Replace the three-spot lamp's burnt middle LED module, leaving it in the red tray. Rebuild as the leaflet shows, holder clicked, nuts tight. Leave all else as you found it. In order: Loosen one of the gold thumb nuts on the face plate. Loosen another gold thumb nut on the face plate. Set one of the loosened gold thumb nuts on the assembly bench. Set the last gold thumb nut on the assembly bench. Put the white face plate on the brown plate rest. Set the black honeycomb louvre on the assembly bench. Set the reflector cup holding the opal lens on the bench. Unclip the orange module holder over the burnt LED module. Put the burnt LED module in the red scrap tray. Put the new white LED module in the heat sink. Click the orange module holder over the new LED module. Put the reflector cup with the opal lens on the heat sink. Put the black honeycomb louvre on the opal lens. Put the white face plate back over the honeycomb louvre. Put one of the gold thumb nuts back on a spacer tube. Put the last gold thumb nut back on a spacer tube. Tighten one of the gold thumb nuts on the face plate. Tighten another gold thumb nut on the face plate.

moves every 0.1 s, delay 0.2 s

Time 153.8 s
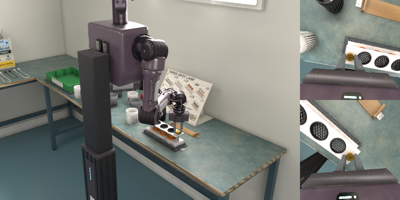C523 R538722668499600500600501493025e496660599 L500723712500600500574500433025e421660691

R499500499500520500500 L499500501501520500500
R499500499500508500500
hold
hold
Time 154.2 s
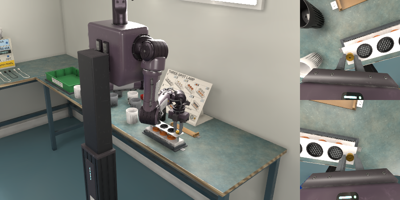C523 R538722668499600500582500443024e497660600 L500723712500600500529500404025e422661692

hold
R499500499500501500515 L499500500500501500515
hold
hold
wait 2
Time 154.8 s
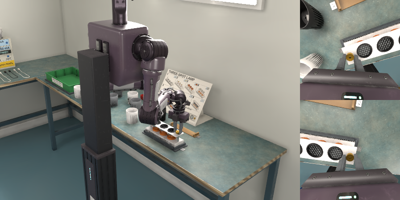C523 R538722668499600500582500442028e497660600 L500723712500600500528500404025e422661692

R499499500
R499498500 L500498500
R500492500 L500491499
R501485499e518499487 L500484499e506499475
